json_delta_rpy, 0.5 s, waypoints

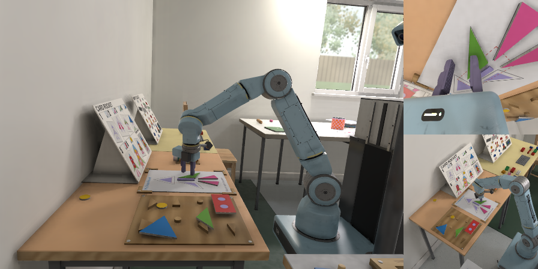R 537 -81 18, -5 -15 -99, -81 59 -4, 31. Base. Camera 571 870 349, -7 -98 -19, -100 6 6

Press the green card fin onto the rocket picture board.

{"arm": {"position": {"x": -0.2, "y": -1.7, "z": 14.7}, "rotation": {"roll": 0.1, "pitch": -0.6, "yaw": -0.8}, "grip": 0.66}, "base": {"forward": 0.1, "left": 0.0, "turn_left": 0.0}}
